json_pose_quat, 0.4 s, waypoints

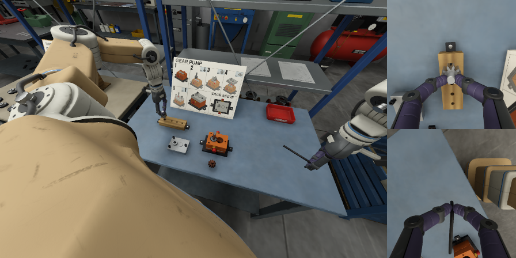R 473 -85 193, -3 -3 -100, -100 5 3, 0, tips 0 -7 146, 0 9 146. L 310 553 95, 0 0 -100, 86 50 0, 8, tips 0 12 145, 0 -12 146. Base. Head 46 51. Camera 70 58 599, 43 45 -78, 72 -69 0
{"right": {"position": [0.473, -0.085, 0.193], "rotation": [0.020, 0.689, -0.725, 0.000], "gripper": 0.000, "thumb": [0.000, -0.007, 0.146], "index": [0.000, 0.009, 0.146]}, "left": {"position": [0.310, 0.553, 0.095], "rotation": [0.002, 0.498, 0.867, 0.000], "gripper": 0.008, "thumb": [0.000, 0.012, 0.145], "index": [0.000, -0.012, 0.146]}, "base": [0.000, 0.000, 0.000], "head": [0.804, 0.896]}

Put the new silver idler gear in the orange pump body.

{"right": {"rotation": [0.019, 0.689, -0.725, -0.001], "thumb": [0.000, 0.019, 0.130], "index": [0.000, -0.028, 0.121]}, "left": {"position": [0.347, 0.430, 0.168], "rotation": [0.001, 0.498, 0.867, -0.001], "gripper": 0.000, "thumb": [0.000, -0.004, 0.138], "index": [0.000, 0.010, 0.135]}}
